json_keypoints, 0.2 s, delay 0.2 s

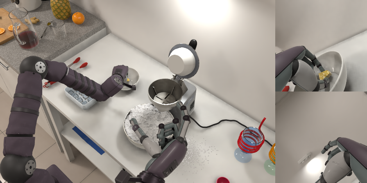R 340 -177 607, 59 81 -1, 77 -56 31, 70, tips 15 -17 140, 15 101 141, 7 35 80, -9 32 70, -23 32 63. L 743 360 36, 35 23 -91, -76 -49 -42, 5, tips 15 -27 139, 15 -58 141, 7 -37 66, -9 -36 58, -23 -36 52. Camera 6 -438 1175, 47 46 -75, 68 -73 -1
{"right": {"points": [270.1, -274.5, 607.8, 305.9, -152.4, 592.9, 375.1, -202.3, 620.6], "thumb": [15.1, -16.9, 139.6], "index": [15.0, 100.5, 140.6], "middle": [6.5, 35.0, 80.4], "ring": [-8.9, 31.9, 70.1], "little": [-22.6, 31.8, 63.3]}, "left": {"points": [700.3, 331.9, 145.1, 732.9, 353.4, 30.9, 752.3, 365.9, 41.7], "thumb": [15.4, -27.2, 139.3], "index": [14.8, -57.9, 140.5], "middle": [6.6, -37.3, 66.0], "ring": [-8.8, -36.2, 57.6], "little": [-22.6, -35.7, 52.0]}}

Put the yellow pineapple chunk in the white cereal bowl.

{"right": {"points": [342.0, -252.2, 635.6, 377.6, -139.6, 596.6, 429.5, -164.2, 627.5], "thumb": [15.2, 0.2, 139.9], "index": [15.0, 81.7, 140.6], "middle": [6.4, 34.9, 80.7], "ring": [-8.9, 31.9, 69.9], "little": [-22.6, 31.8, 63.2]}, "left": {"points": [698.1, 330.4, 163.1, 725.8, 348.7, 46.1, 755.1, 367.7, 62.4], "thumb": [15.3, -17.2, 139.3], "index": [14.8, -67.0, 140.5], "middle": [6.6, -34.8, 73.5], "ring": [-8.8, -33.2, 64.1], "little": [-22.6, -33.7, 56.5]}}
